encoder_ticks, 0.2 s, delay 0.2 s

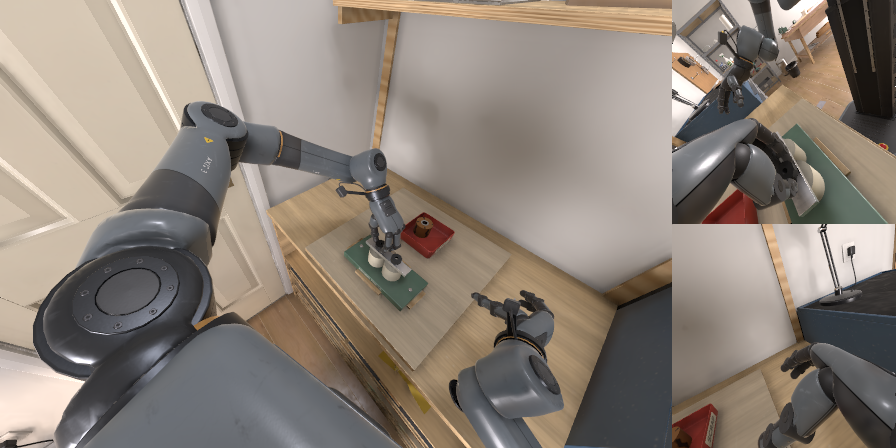R joints -3 40 -46 132 -34 -77 139, 492 -145 169, 70 40 -58, 50 -87 0, 85, tips 17 -4 124, 28 97 125, 6 97 124, -13 40 67. L joints 81 64 -104 82 -35 62 75, 517 152 131, 0 0 -100, 39 92 0, 20, tips 16 -28 123, 25 -66 125, 6 -64 124, -14 -43 57. Torso joints 675. Base. Camera 117 44 639, 57 37 -73, 55 -84 0
2017,2504,1529,3554,1665,1173,3632,85,17,-4,124,28,97,125,6,97,124,-13,40,67,2969,2773,861,2979,1650,2753,2899,20,16,-28,123,25,-66,125,6,-64,124,-14,-43,57,675,0,0,2048

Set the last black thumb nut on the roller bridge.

2017,2505,1530,3554,1666,1174,3633,85,17,-4,123,28,97,125,6,97,124,-13,40,67,3018,2559,842,2761,1514,3108,2445,5,19,-51,116,24,-52,121,6,-57,121,-13,-42,57,675,0,0,2048
